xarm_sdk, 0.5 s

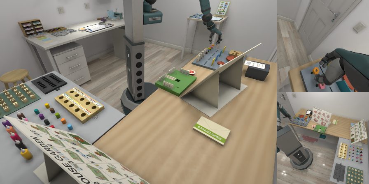R 569 -296 878, 0 0 -100, 85 -53 0, 35, tips 15 22 124, 24 72 125, 7 72 126. Base. Camera -529 -1293 1357, 27 74 -62, 94 -35 -2
arm.set_servo_cartesian([568.8, -295.9, 877.7, -180.0, -0.1, 58.2])
arm.set_gripper_position(310)
arm.move_thumb(15.3, 22.1, 124.2)
arm.move_index(23.8, 72.1, 125.4)
arm.move_middle(7.0, 72.1, 125.7)
base.move(0.0, 0.0, 0.0)

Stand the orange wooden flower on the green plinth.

arm.set_servo_cartesian([572.9, -293.1, 871.9, -180.2, -0.3, 58.4])
arm.set_gripper_position(307)
arm.move_thumb(15.5, 22.1, 124.2)
arm.move_index(23.8, 71.5, 125.3)
arm.move_middle(6.9, 72.1, 125.6)
base.move(-0.1, 0.0, 0.0)
